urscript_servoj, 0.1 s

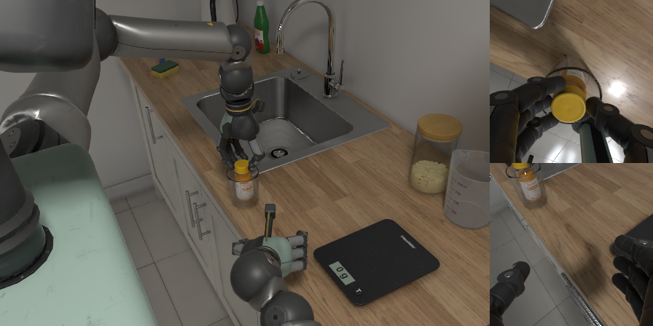R joints 35 4 -77 105 -12 -59 138, 418 282 110, 47 68 -57, 82 -57 1, 89, tips 0 -54 145, 23 53 147, 0 53 146, -23 52 146. L joints 119 69 -135 85 -73 11 -141, 486 552 118, 0 0 -100, 42 -91 0, 34, tips 0 24 144, 23 -15 145, 0 -28 147, -23 -20 146. Torso joints 848. Camera 123 -301 790, 32 74 -59, 90 -44 -7
servoj([0.6134, 0.0668, -1.3425, 1.8409, -0.2044, -1.0225, 2.4107]) # right
rq_move(74) # right
set_thumb([0.000, -0.054, 0.145]) # right
set_index([0.023, 0.053, 0.147]) # right
set_middle([0.000, 0.053, 0.146]) # right
set_ring([-0.023, 0.052, 0.146]) # right
servoj([2.0790, 1.2100, -2.3581, 1.4920, -1.2729, 0.1880, -2.4667]) # left
rq_move(185) # left
set_thumb([0.000, 0.024, 0.144]) # left
set_index([0.023, -0.015, 0.145]) # left
set_middle([0.000, -0.028, 0.147]) # left
set_ring([-0.023, -0.020, 0.146]) # left
set_torso([0.848])

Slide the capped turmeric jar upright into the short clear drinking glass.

rq_move(73) # right
set_thumb([0.000, -0.055, 0.145]) # right
set_index([0.023, 0.053, 0.146]) # right
rq_move(134) # left
set_thumb([0.000, 0.043, 0.146]) # left
set_index([0.023, -0.026, 0.147]) # left
set_middle([0.000, -0.037, 0.147]) # left
set_ring([-0.023, -0.028, 0.147]) # left
